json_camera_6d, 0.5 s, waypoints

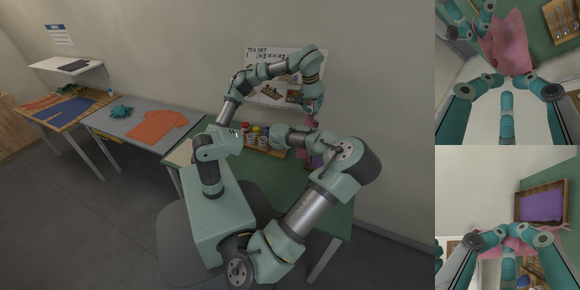R 422 -36 844, 82 -2 57, -39 71 59, 0, tips 0 -4 148, 7 4 148, -8 7 148. L 416 -152 842, 40 64 66, -78 -15 61, 16, tips 0 16 147, 14 -6 149, -13 -9 149. Base. Camera 892, -13 -74 -66
{"right": {"position": [0.422, -0.036, 0.844], "rotation": [0.416, 0.708, -0.570, -0.394, 0.705, 0.589], "gripper": 0.000, "thumb": [0.000, -0.004, 0.148], "index": [0.007, 0.004, 0.148], "middle": [-0.008, 0.007, 0.148]}, "left": {"position": [0.416, -0.152, 0.842], "rotation": [-0.490, 0.755, -0.436, -0.775, -0.148, 0.614], "gripper": 0.016, "thumb": [0.000, 0.016, 0.147], "index": [0.014, -0.006, 0.149], "middle": [-0.013, -0.009, 0.149]}, "base": [0.000, 0.000, 0.000]}

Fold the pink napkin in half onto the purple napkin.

{"right": {"position": [0.414, -0.045, 0.821], "rotation": [0.406, 0.751, -0.521, -0.522, 0.658, 0.542], "gripper": 0.006, "thumb": [0.000, 0.011, 0.140], "index": [-0.011, -0.006, 0.137], "middle": [0.009, -0.005, 0.136]}, "left": {"position": [0.413, -0.158, 0.843], "rotation": [-0.490, 0.755, -0.436, -0.775, -0.149, 0.614], "gripper": 0.027, "thumb": [0.000, 0.022, 0.147], "index": [0.019, -0.011, 0.147], "middle": [-0.019, -0.011, 0.147]}, "base": [0.000, 0.000, 0.000]}
